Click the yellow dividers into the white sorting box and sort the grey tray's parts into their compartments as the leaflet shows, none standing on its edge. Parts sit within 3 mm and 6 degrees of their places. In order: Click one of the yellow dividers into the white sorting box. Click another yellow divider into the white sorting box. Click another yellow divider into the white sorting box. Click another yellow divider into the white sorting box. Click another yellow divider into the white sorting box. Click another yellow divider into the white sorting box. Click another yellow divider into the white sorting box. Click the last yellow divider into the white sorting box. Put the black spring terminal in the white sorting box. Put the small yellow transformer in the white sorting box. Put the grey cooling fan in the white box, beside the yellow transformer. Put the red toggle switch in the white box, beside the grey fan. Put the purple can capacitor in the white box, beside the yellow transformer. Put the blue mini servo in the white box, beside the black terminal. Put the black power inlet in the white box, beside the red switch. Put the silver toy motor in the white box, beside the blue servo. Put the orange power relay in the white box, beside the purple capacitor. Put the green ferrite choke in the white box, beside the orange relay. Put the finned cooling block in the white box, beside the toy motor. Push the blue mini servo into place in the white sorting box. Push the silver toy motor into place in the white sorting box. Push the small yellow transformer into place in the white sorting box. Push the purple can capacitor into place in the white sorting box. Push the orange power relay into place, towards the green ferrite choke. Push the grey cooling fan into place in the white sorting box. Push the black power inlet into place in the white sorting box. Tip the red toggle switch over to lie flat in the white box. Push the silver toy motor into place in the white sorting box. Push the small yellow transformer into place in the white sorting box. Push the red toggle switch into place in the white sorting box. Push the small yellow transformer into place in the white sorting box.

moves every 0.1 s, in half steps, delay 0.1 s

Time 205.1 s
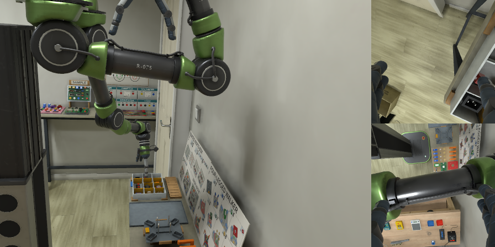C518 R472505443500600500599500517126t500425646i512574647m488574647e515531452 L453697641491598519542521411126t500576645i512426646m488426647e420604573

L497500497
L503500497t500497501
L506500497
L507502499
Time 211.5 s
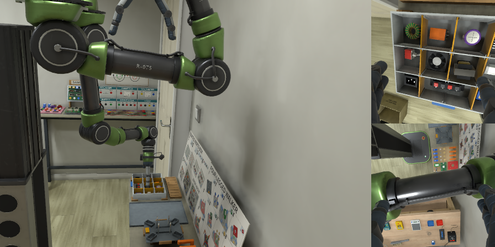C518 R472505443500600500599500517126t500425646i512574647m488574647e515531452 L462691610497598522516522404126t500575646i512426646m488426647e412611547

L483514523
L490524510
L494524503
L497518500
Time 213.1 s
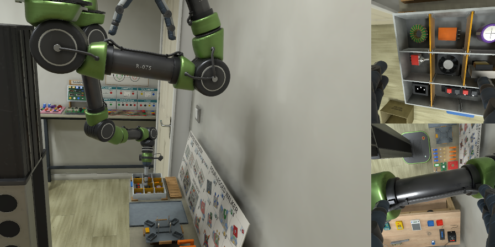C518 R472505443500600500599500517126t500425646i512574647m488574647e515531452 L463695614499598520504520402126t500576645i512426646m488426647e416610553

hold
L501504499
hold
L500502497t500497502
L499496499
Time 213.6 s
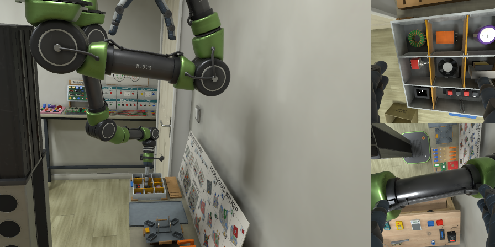C518 R471505443500600500599500517126t500425646i512574647m488574647e515531452 L464695614499598520501520402126t500576645i512426646m488426647e416610553

L500486500
L500476506t500497501
L499476516503498500500t500499500
L495482531501494499500t500501499
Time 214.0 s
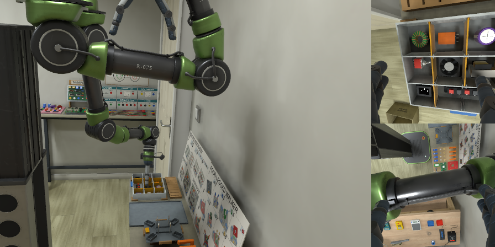C518 R472505443500600500599500517126t500425646i512574647m488574647e515531452 L464692615499598522501522402126t500573647i512426646m488426647e416610552

L493490561501490499500t500502499
L492496585500486500500t500502499
L492498605500484500500
L492500608500484500500
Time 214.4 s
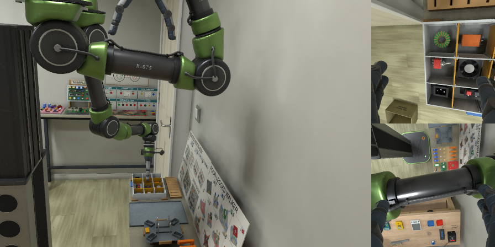C518 R472505443500600500599500517126t500425646i512574647m488574647e515531452 L463691629498598522509522403126t500575646i512426646m488426647e420608563

L494506592500488500500
L493512567501490501500
L495526534
L497534511
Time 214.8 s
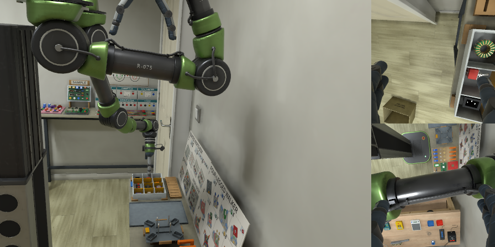C518 R472505444500600500599500517126t500425646i512574647m488574647e515531452 L462694643496598521516522404126t500575646i512426646m488426647e425602576

L497532500
L499520499501500499500
hold
hold
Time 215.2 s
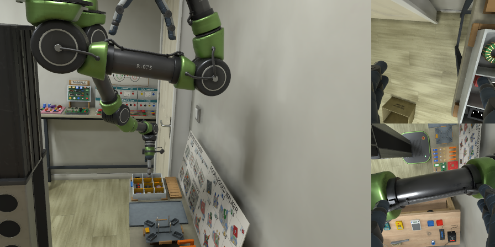C518 R472505443500600500599500517126t500425646i512574647m488574647e515531452 L462698643496598521516522404126t500576645i512426646m488426647e427600580

hold
L490502496501494501500
L483502494501488501500
L479502493503484500500t500499500
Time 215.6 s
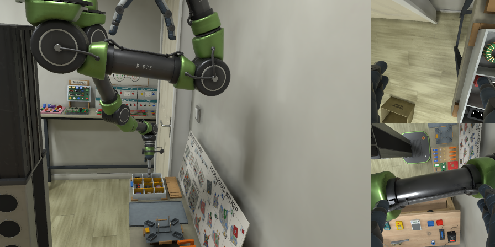C518 R472505443500600500599500517126t500425646i512574647m488574647e515531452 L462698643496598521518521404126t500576645i512426646m488426647e427600580

L479502493503484500500
hold
L490500496t500498501
L494498497
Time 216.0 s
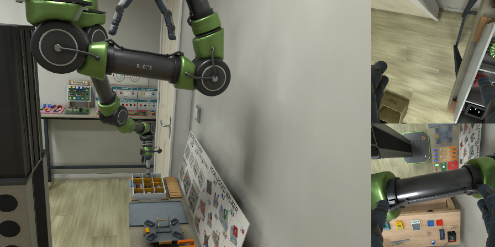C518 R471505443500600500599500517126t500425646i512574647m488574647e515531452 L459699642494598521526521406126t500576645i512426646m488426647e424602577

L497494497
L499478499
L499460496501500499500
L501454482500500494500
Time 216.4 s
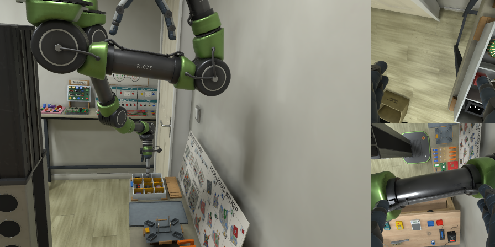C518 R472505444500600500599500517126t500425646i512574647m488574647e515531452 L459695642494598521526522406126t500574646i512426646m488426647e423603575

L503458463499502490500t500501500
L509466433494506483500
L514468409491510475500
L520466385488512466500
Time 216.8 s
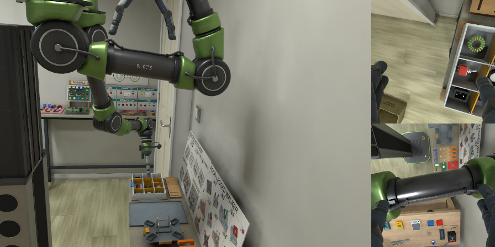C518 R472505443500600500599500517126t500425646i512574647m488574647e515531452 L461689632504598518525517405126t500575646i512426646m488426647e418608564

L523464371487512462500
L522464373487512462500
L520468385488512463500
L516474409490510470500
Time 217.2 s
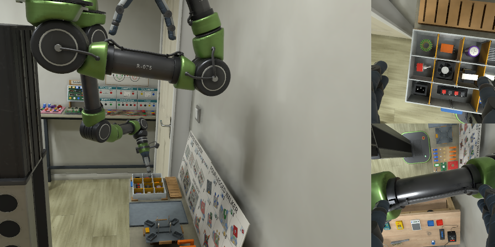C518 R472505443500600500599500517126t500425646i512574647m488574647e515531452 L465682610527596510520505402126t500575646i512426646m488426647e409611545

L512482433493508479500
L507490462496504487500
hold
hold
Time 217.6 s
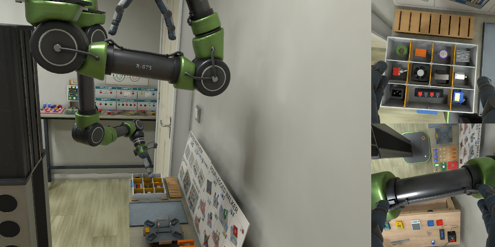C518 R472505443500600500599500517126t500425646i512574647m488574647e515531452 L467680602537593506517500401126t500575646i512426646m488426647e406612539

hold
hold
L492508509504500510500
L486518520509498523500
L480532534514496537500
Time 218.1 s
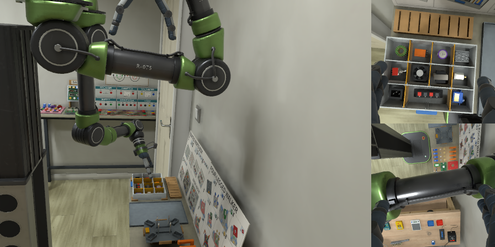C518 R472505443500600500599500517126t500425646i512574647m488574647e515531452 L467681603534594507517502401126t500575646i512426646m488426647e407612540

L478540543517494545500
L478542543519496547500
L480536537516496541500
L485526524510498530500
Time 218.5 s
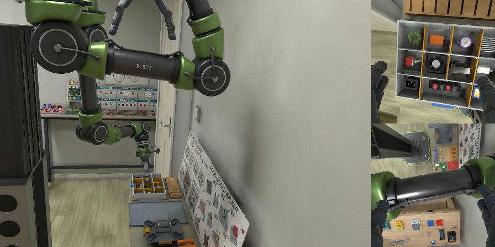C518 R472505443500600500599500517126t500425646i512574647m488574647e515531452 L462689610508598518517516403126t500575646i512426646m488426647e411611547

L489520514507498518500
L493522504
L496524501
L497524500
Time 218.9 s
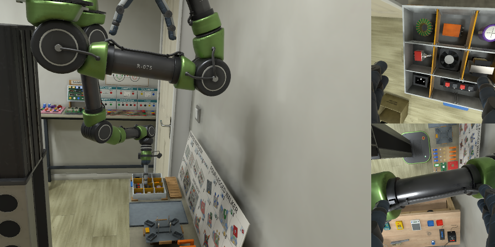C518 R472505443500600500599500517126t500425646i512574647m488574647e515531452 L461693613496598522516522404126t500575646i512426646m488426647e413611549

L497520500
hold
Lt500499500
hold
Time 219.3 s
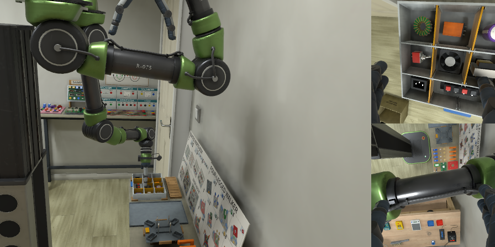C518 R471505443500600500599500517126t500425646i512574647m488574647e515531452 L460696613497598521516521404126t500576645i512426646m488426647e414611550

hold
L504504499503502500500t500498500
L508504500503506500500
L511504500504510501500t500498501
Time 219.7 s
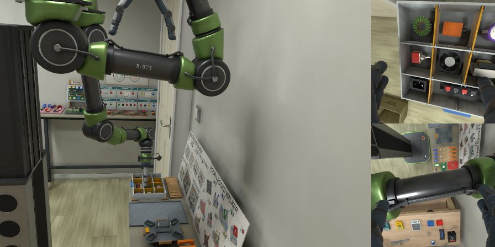C518 R472505443500600500599500517126t500425646i512574647m488574647e515531452 L461696613497598520515521403126t500576645i512426646m488426647e414610551

L511504503504510501500
hold
hold
L501504499t500497502
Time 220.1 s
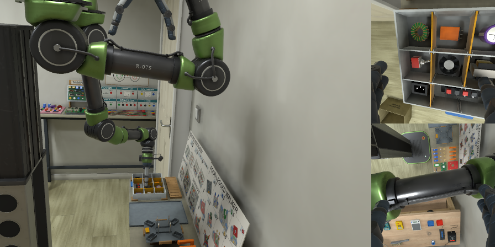C518 R471505443500600500599500517126t500425646i512574647m488574647e515531452 L463696614498598521510521403126t500577645i512426646m488426647e415610552

L501502499504500499500
L500500497t500496502
L499496499
L499486499
L500474497t500497501
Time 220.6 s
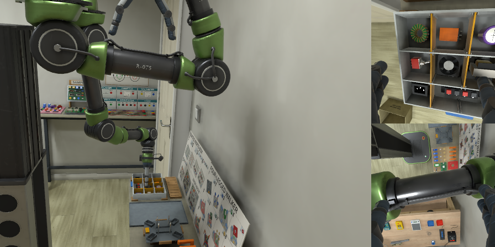C518 R472505443500600500599500517126t500425646i512574647m488574647e515531452 L463695614498598521510521403126t500575646i512426646m488426647e415610551

L500470494500500497500t500499500
L501470490497500492500t500501499
L503470480493498482500t500502499
L505466469487498470500t500502499
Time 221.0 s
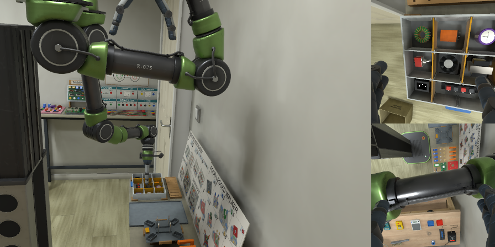C518 R472505443500600500599500517126t500425646i512574647m488574647e515531452 L463691613501598521510520403126t500573646i512426646m488426647e413611549

L510460456483496458500
L511456452480496452500
L510458456483498455500
L508466466487498465500
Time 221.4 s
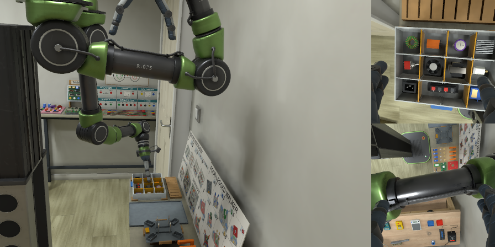C518 R472505443500600500599500517126t500425646i512574647m488574647e515531452 L466683605526596511516507402126t500575645i512426646m488426647e407611541

L506480480493500479500
L501492490
L500498497499500499500
hold
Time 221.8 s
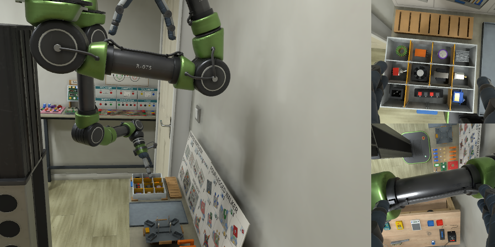C518 R472505443500600500599500517126t500425646i512574647m488574647e515531452 L467680602537593506517500401126t500575645i512426646m488426647e406612539

hold
L487496487
L474492475
L457486458
